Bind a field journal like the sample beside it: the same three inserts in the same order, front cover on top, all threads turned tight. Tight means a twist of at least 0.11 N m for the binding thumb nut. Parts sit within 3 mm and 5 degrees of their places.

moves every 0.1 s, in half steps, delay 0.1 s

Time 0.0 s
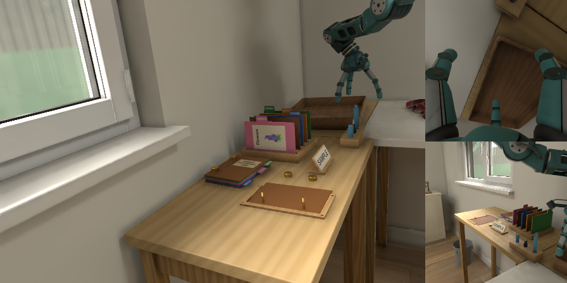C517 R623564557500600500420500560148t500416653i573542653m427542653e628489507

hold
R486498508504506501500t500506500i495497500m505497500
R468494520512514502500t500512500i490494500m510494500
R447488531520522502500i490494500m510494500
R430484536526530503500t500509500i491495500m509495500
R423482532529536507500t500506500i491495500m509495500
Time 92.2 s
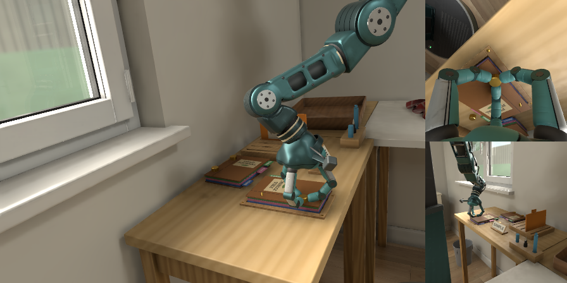C517 R533589410500600500404499526017t500482635i513508635m486508634e573501426

R500500498498612500500t500504498i495497497m504497498
R500500498500614500500t500502498i497498498m503498498
R500500498500614500500t500501500i499499500m501499500
R501500496500592502500t500499500i501500500m500500499
R501500496500512502500t500498500i501501500m499500500
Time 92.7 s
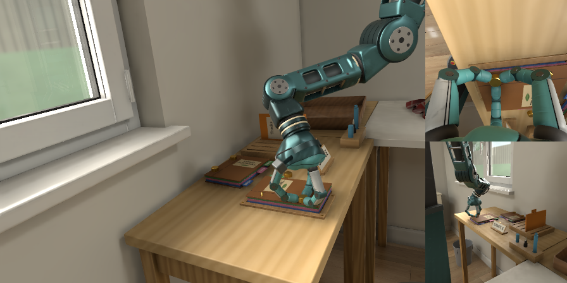C517 R533589410500600500472500596018t500482635i514508636m485509635e589511434

R500502498500432500500t500497500i502501499m499501499
R496502499500392500500
R498502500500384500500
R500500500502384498500
R502500500502384498500
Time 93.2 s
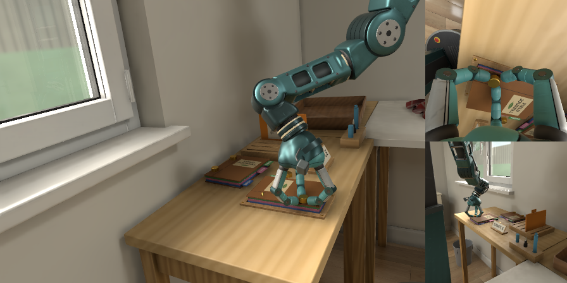C517 R533590410499600499419499558022t500479635i516509635m483510634e581507431

R504500501502384498500
R502500500500386498500
R500500498500386500500
R500500500500388500500
R502500500502388500500
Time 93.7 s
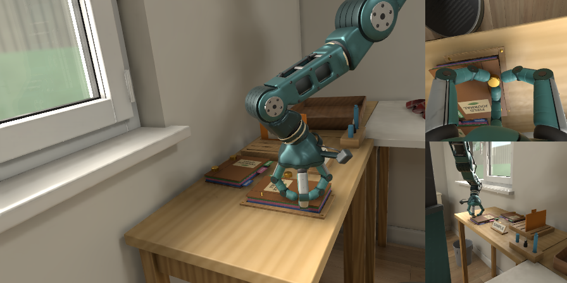C517 R533590410500600499409499458023t500479635i516509635m483510634e571499421

R500500500502386500500t500499501i499499501m501500502
R500500500502386500500t500500501m502499502
R500500500500408500500
R500500500500488500500t500503499i498499498m502499498
R500502500500570502500t500508496i492495494m507496494
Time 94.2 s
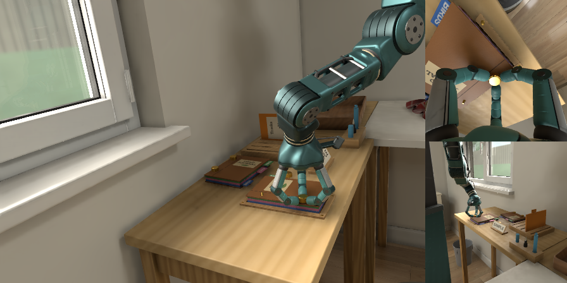C517 R534589410500600500477500403021t500479636i515509636m484509636e584506419

R498502500500608500500t500511495i488493492m511494492
R498500500500614498500
R500498500500614498500
R500500500500614500500t500508496i490494494m509495495
R500500500498614500500t500507496i491495494m508496495
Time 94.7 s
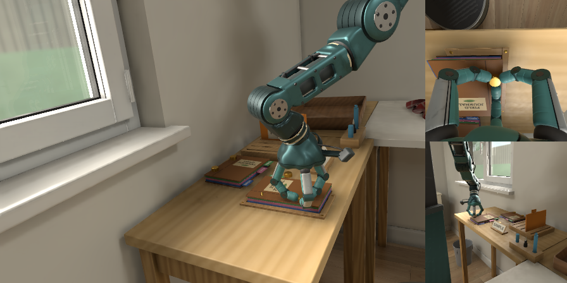C517 R533589410500600500407500464017t500482635i513508635m486508634e572499420

R500500500498614500500t500506497i492496495m507496496
R500500498498614500500t500505497i493496496m506497497
R500500498500614500500i494497496m505497497
R500500498500614500500t500504498i494497497m505498497
R500500498498612502500t500503499i496498498m503498498
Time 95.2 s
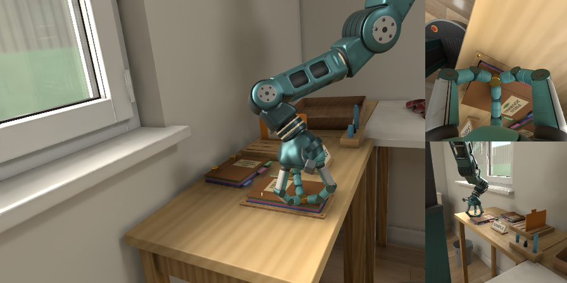C517 R533589410500600501422499563017t500482636i513508635m486508635e578505430

R500500498498614502500t500501499i499499499m501499499
R501500496498592500500t500499500i501500500m501500500
R501502496500512500500t500498500i501501500m499500500
R498502498502430502500t500497500i502501500m499501500
R496502499502392500500
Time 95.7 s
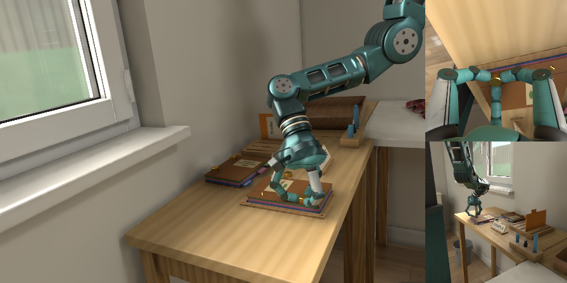C517 R534589410500600500468500595020t500480636i515509636m484509636e592512434

R498502500500384500500
R500500500500382498500m500500499
R502500500502384498500
R502500500502384498500
R502500500502386498500
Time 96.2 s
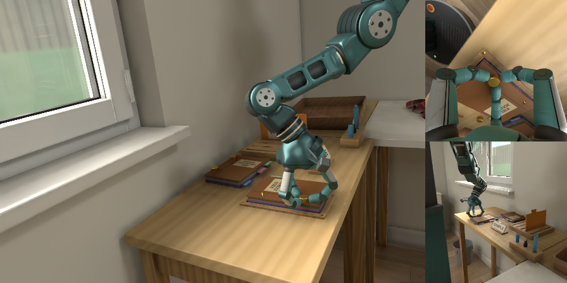C517 R533590410499600500402499520023t500479635i516509636m483510635e575502427

R502500500500386500500
R500500500500386500500
R502500500502386500500
R500500498502386500500t500500502i499499501m501499502
R502500498502386500500t500502500i497498499m502499500
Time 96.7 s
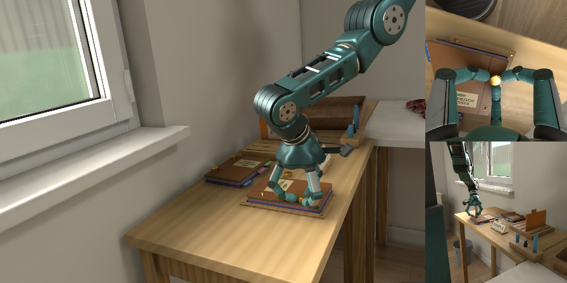C517 R533589410500600500434499425023t500478635i516509636m483510635e575501419

R502500500502398500500t500507496i491495494m508495495
R502502502502438500500t500512493i486492489m513492490
R500500502500478500500
Rt500506497i492495495m507496496
Rm506496496
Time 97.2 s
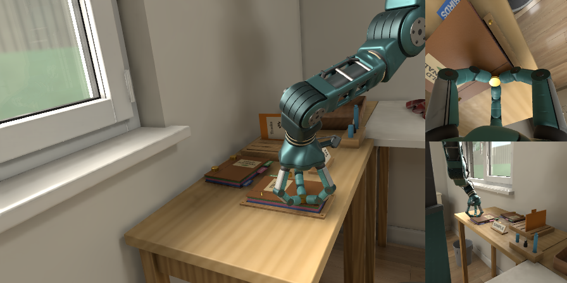C517 R534590410500600500488500401016t500481635i513508634m486508634e586508419

R498500500500512502500i492496495
R498500500500552502500t500505497i493496495m505497496
R498500500500592500500i494496496m505497497
R498500500498610498500
R500500500498612498500t500504497m504497497
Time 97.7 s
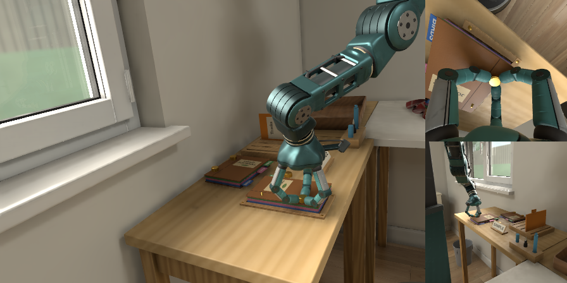C517 R533590410499600500445500416017t500481635i513508635m486508634e580504418

R500500500500614500500t500504498i495497497
R502498500500614500500
R502498500498614500500
R500500500498614500500
R500500500500614500500
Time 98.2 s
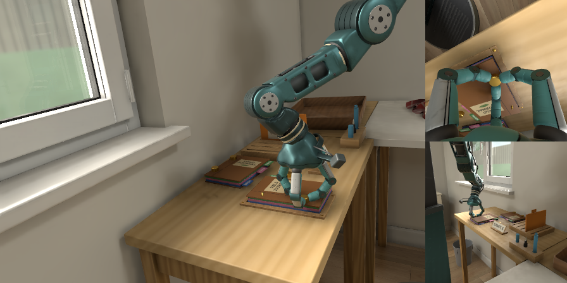C517 R533589410499600500400499506017t500481635i513508635m486508634e572500424

R500500500500612500500
R500500498498612500500
R500500498498614500500t500503498i497498498m503498498
R498500498498614500500t500501499i499499499m501499499
R499500496500592502500t500499500i501500500m499500500
